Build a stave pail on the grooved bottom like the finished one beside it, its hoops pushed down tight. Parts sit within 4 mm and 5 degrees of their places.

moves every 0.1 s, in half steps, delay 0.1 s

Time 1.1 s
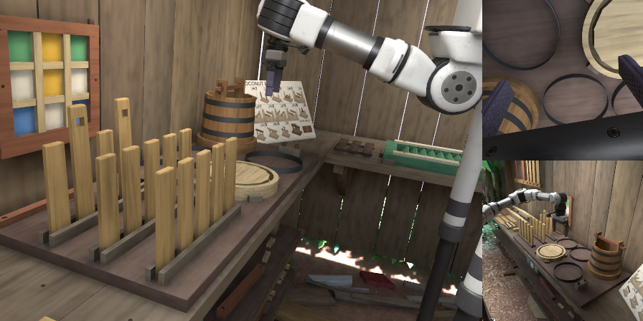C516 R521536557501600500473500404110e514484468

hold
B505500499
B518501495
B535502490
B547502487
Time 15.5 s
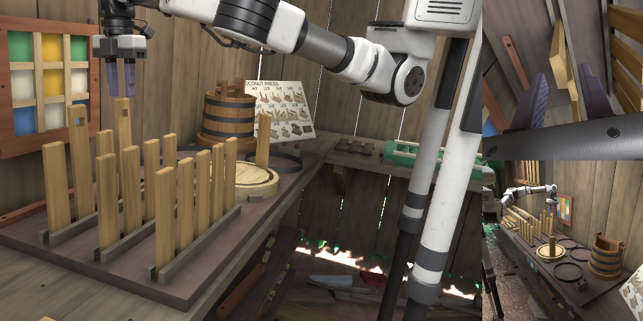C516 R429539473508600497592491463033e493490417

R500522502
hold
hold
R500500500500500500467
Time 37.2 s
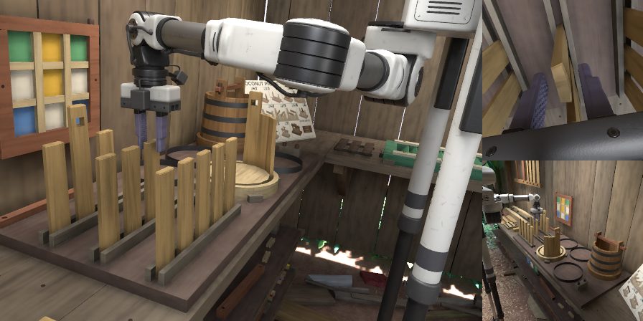C516 R453557445505600499593495464033e517502386

hold
hold
hold
hold
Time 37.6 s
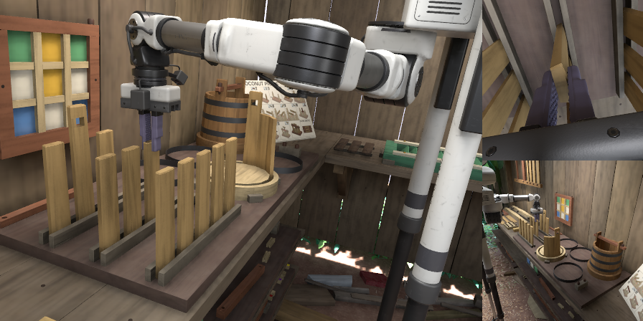C516 R453557445505600499593495464012e517502386

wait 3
R500476500
R502448502500498500500
R505424511500494502500
R510416523500488502500
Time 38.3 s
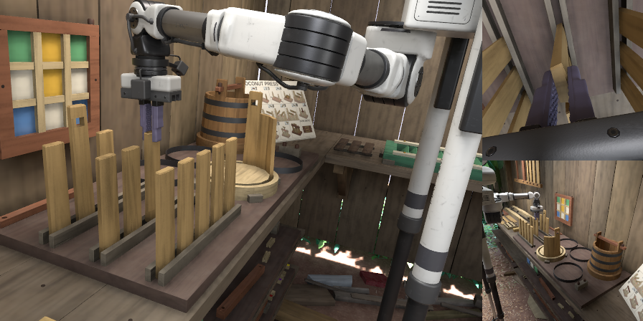C516 R453548446505600499594495465012e517497386

R519428546500474500500
R529452569500460500500
R537478588498450500500
R542492599500442500500
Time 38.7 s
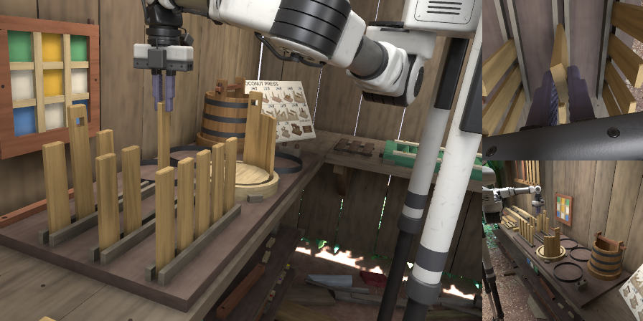C516 R458537459505600499599495491012e514489391

R546500605500438500500
R548500605500438500500
R548500605500438500500
R546500603502438500500
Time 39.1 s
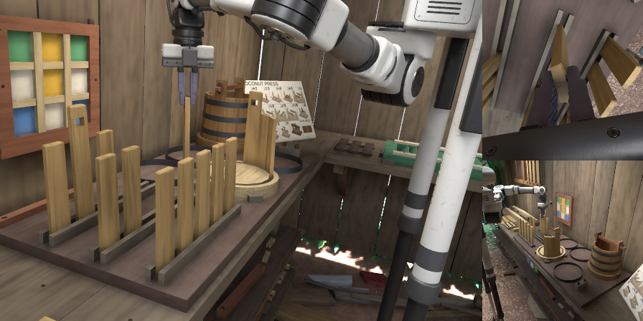C516 R467537478505600501596495529012e509484398

R548500603502440500500
R548500603502440500500e458496562
R548498603502438502500e457500568
R548500603502438500500e456506576
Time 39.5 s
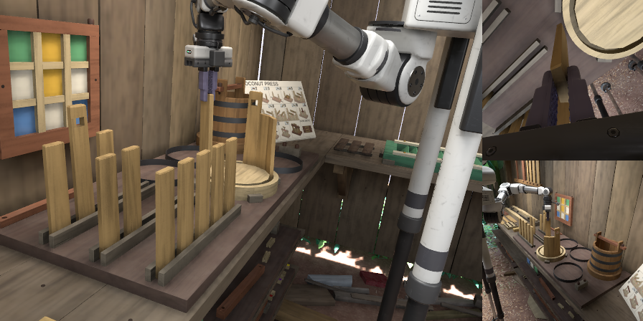C516 R478537503503600503570495571012e499479414

R548500603500440500500e460502582
R548500605500440500500e463496589
R548498603502440500500e467502593
R546498601502440500500e472500594
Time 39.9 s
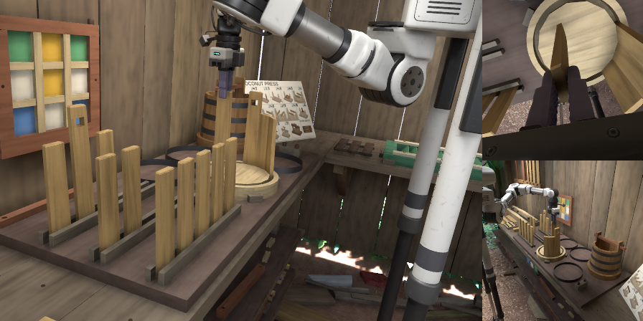C516 R488537525502600504534495594012e491479432

R541500593502446500500e481498589
R536502580500454502500e482512581
R530510561500464500500e485520565
R521520546502472500500
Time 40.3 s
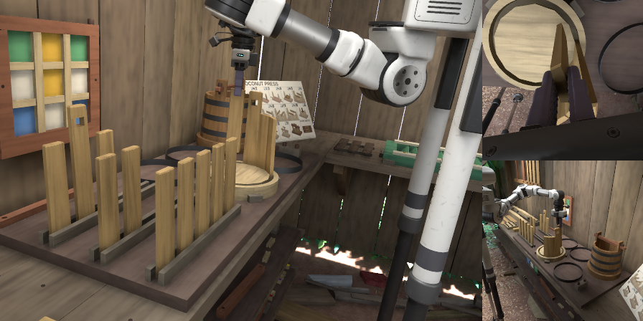C516 R496538542500600504501496600012e487481449

R512532525502484500500
R505536511
R502524502
R500508500500500500500
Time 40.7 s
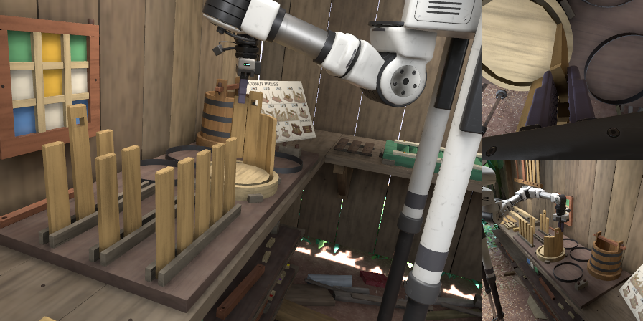C516 R498544545500600505494495600012e486483453

hold
hold
hold
R500504500
R500508500
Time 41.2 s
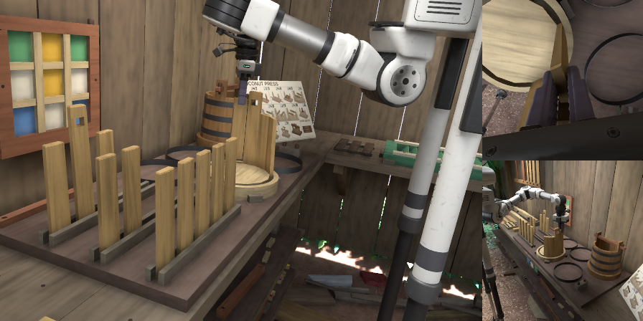C516 R498545545500600505493495600012e486483453

R502510500
R502510500
R502510500
R502510500
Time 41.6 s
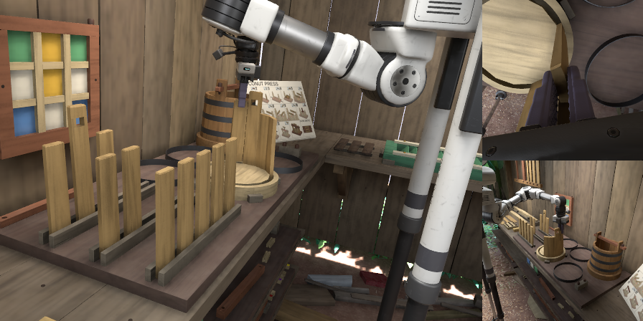C516 R498547545500600505493495600012e486484453

R502510500
R502510500
R502510500
R500510500
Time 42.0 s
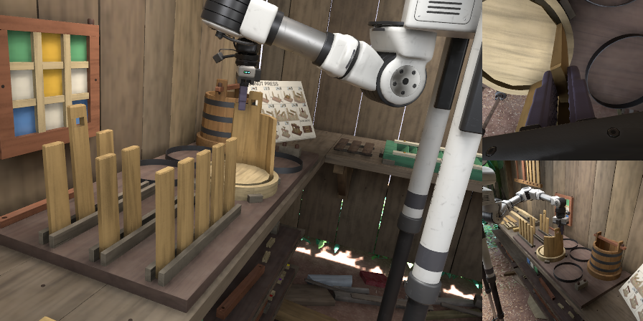C516 R499549545500600505494495600012e486485453

R500510500
R500510500
R500510500
R500510500
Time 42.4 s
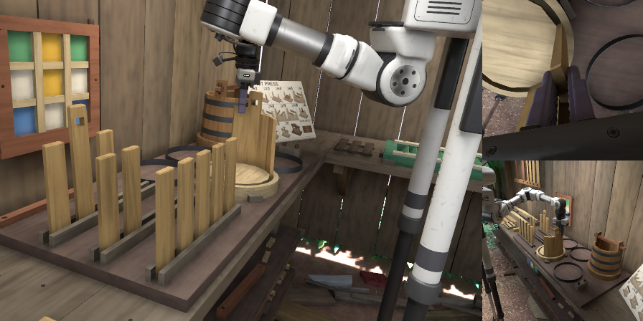C516 R499551545500600505494495600012e485486454

R500510500
R500510500
R500510500
R500510500
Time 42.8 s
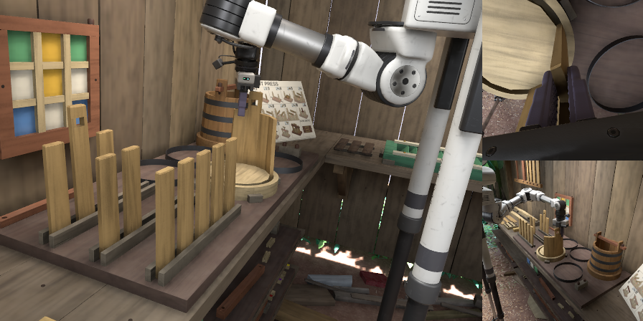C516 R499553545500600505494495600012e485487454

hold
hold
hold
R500500500500500500521
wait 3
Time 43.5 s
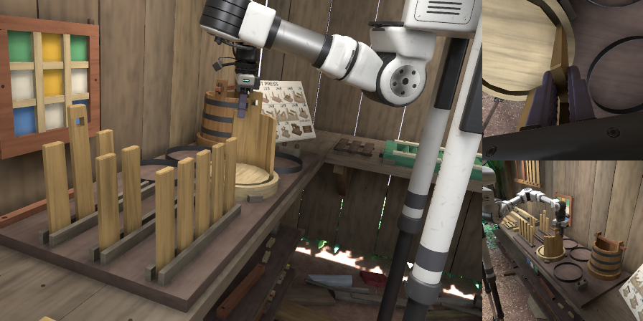C516 R499554545500600505494495600016e485487454

hold
hold
hold
hold
R500488500
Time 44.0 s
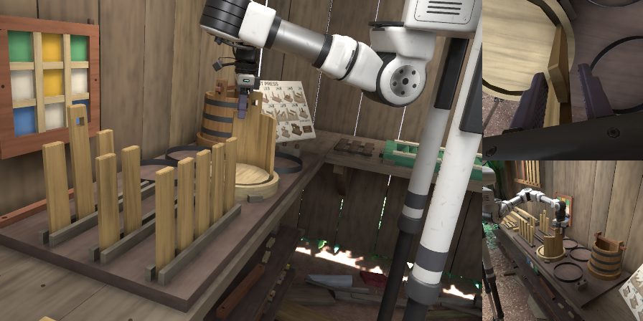C516 R499554545500600505494495600033e485487454

R498464500
R488450495500508500500
R473450485500524500500
R451466471500538500500
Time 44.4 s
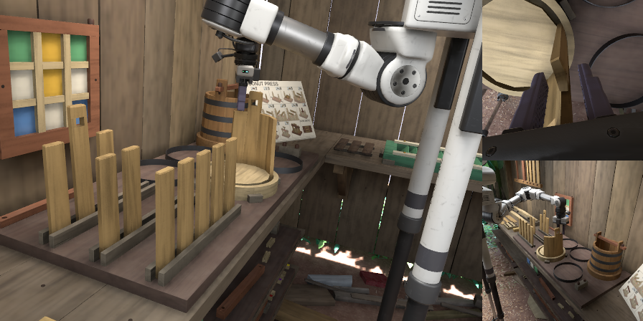C516 R496546544500600505501495600033e486484451

R424482456500546500500
R405494442498552500500
R396496431498556500500
R397498423500558500500
